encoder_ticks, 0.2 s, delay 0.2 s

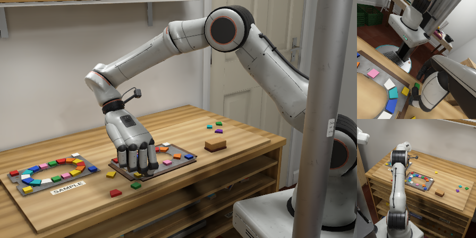R joints -44 39 80 -25 117 161, 402 375 43, 0 1 -100, -94 -35 -1, 15, tips 25 41 154, 25 93 157, 9 62 104, -14 57 91, -31 57 80. Torso joints 447. Base. Camera -536 608 550, 88 -34 -33, -36 -93 -1
1551,2491,2953,1760,3382,3879,15,25,41,154,25,93,157,9,62,104,-14,57,91,-31,57,80,447,0,0,2048

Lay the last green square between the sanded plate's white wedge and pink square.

1511,2509,2953,1757,3364,3865,15,25,41,154,25,93,157,9,62,106,-14,57,94,-30,57,83,447,0,0,2048
